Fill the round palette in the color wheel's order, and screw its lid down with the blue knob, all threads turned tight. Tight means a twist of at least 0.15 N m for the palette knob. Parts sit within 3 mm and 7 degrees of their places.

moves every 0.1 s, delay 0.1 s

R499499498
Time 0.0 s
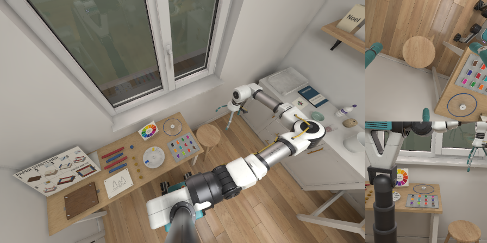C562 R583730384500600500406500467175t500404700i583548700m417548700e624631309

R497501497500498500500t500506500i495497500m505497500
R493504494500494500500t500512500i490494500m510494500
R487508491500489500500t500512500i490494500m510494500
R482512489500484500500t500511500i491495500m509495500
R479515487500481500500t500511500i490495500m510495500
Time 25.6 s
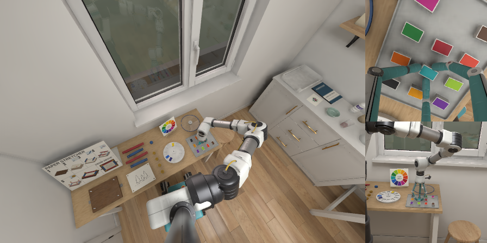C562 R537805361500600500543500410021t500485699i516509699m484509699e604680333

R499497499t500510496i485492494m515492494
R498487498500503500500t500507497i486494495m513493495
R495475497500508500500t500505498
R481467493500519500500t500506498i486494495m514494495
R466466488500530500500t500508497i484493494m516493494
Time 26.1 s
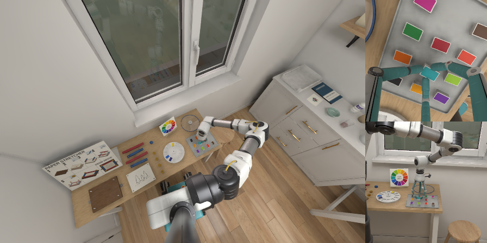C562 R535798360499600500534500406019t500487698i515508699m485508698e605678332

R451475483500537499500t500509497
R442486481500540499500i483494494e469514521
R438495479500541499500m517494494e462519523
R437498479500541500500e459522521
R438499478500541500500e457525517
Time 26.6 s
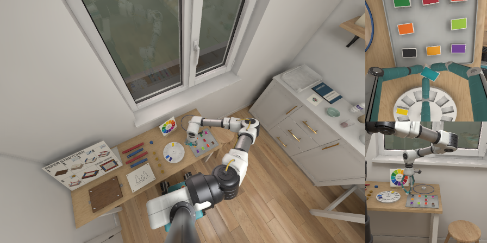C562 R512792352500600500476500403018t500488698i515508699m485508698e592684341

R438499478500541500500e454526515
R438499479500542500500e453526512
R438499478500542501500
R438499478500542501500
R439500478500541500500t500507498i482494494
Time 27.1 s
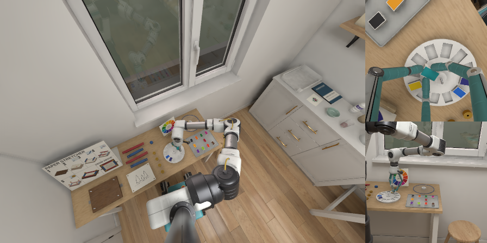C562 R485792343500600500424500435018t500488698i515508699m485508698e571696346

R441506479500540500500
R446512481501538500500
R461519486501531500500m518494494e465523492
R477521491501522501500
R491515497500513501500
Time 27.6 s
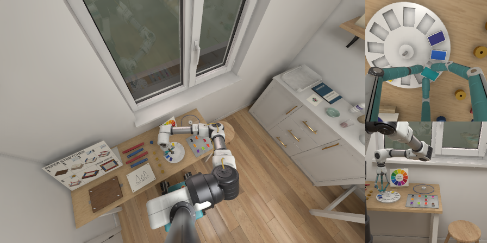C562 R465798337500600500402500481018t500488698i515508699m485508698e552707344

Ri481495493
R499501499
hold
Rt500506498m519495493
hold
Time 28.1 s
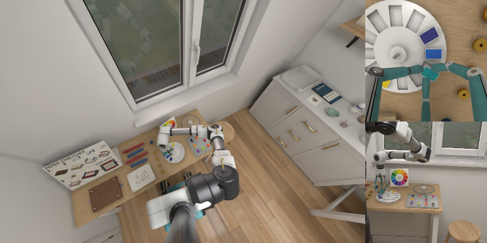C562 R465800336499600500401499486018t500488698i514509698m485508698e552709343

R500501499500498500500
R501503499500496500500t500505499
R501505499
R501506499m519495494
R500506499i482495494m518496494
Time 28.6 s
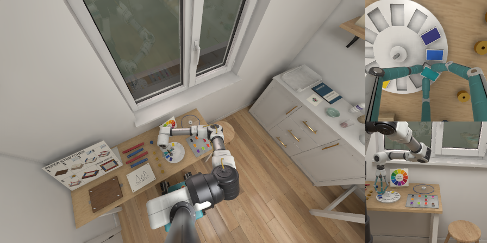C562 R465802336499600500401499483018t500488698i514509698m485508698e552709343

R499506499t500504499i483495494
Rt500503499i484496494m517497494
Rm516497495
Rt500502499i484496495
Rt500503499i482495494m518496494
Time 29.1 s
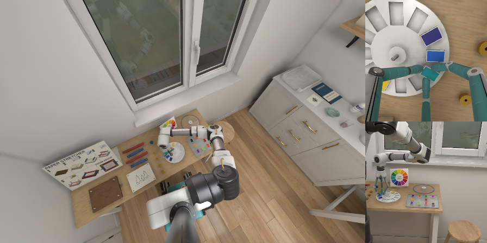C562 R465804337499600500401499483019t500487698i515509698m485509698e551710342

Rt500504499i481494493m520495493
Ri485496495m515496495
Rt500501500i495499499m505499499
Rt500499500i501500500m499500500
Rt500498500i501501500m499501500
Rt500498500i501501500m499501500
Rt500497500i502502500m499502500
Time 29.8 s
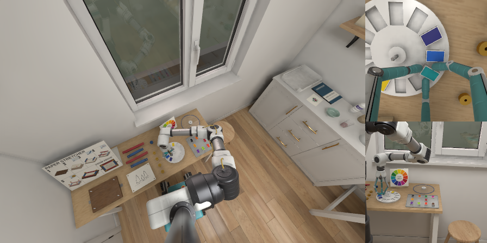C562 R465804336499600500401499483023t500485698i517510699m483509699e551710342

Rt500496500i503502500m497503500
hold
Rt500496500m498501500
Rt500496500
R501497499501499499500t500496501i501500501
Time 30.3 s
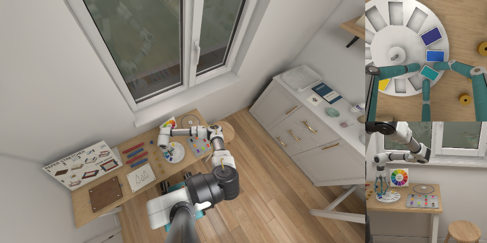C562 R465804336499600500401499483032t500479698i519512699m480511699e551710342

R503487499501496499500m500500501
R508476499500490500500
R522473501500480500500
R536478502500471500500
R547487502500465500500
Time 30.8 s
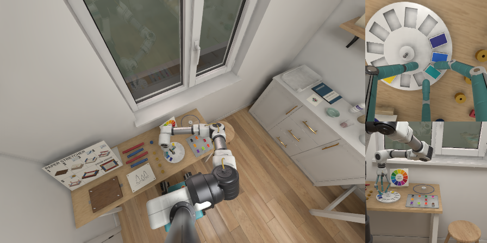C562 R472796337500600500407500463034t500476699i520512700m480512700e559704345

R551493503500463500500m499500500e547474503
R553497503500462499500e547473500
R552498503500462499500e545473498
R552499503500462499500
R552499503500462500500
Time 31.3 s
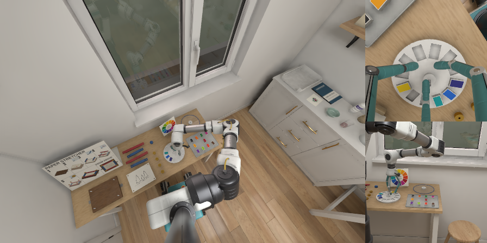C562 R494794339500600500442500419034t500477699i520512700m479512700e578693345

R552499503500462500500
R552499503500462499500
R552499503500462499500
R552500503500462499500
R552502503500462500500
